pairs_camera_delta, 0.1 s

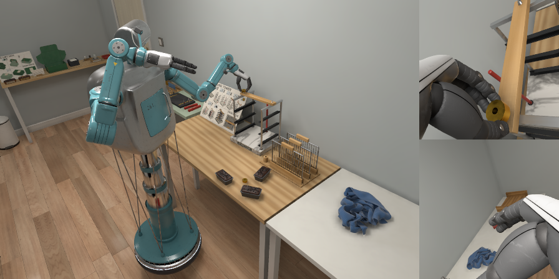R -97 -267 1062, 67 7 74, 68 33 -65, 96, tips 15 -12 123, 21 106 124, 4 106 125. L 222 -326 1913, 8 84 53, -98 -3 19, 23, tips 15 -28 125, 24 -67 126, 7 -64 124. Base. Camera 1871, -8 -85 -52

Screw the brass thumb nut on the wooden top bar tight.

R: position x=+0 y=+0 z=+0 | L: position x=+1 y=+0 z=+0 rotation rx=-0.7 ry=-0.8 rz=-0.9 grip=+2 thumb thumb_x=+0 thumb_y=+0 thumb_z=+0 index index_x=-1 index_y=-1 index_z=+0 middle middle_x=+0 middle_y=-1 middle_z=+0 | base forward=+0 left=+0 turn_left=+0.0
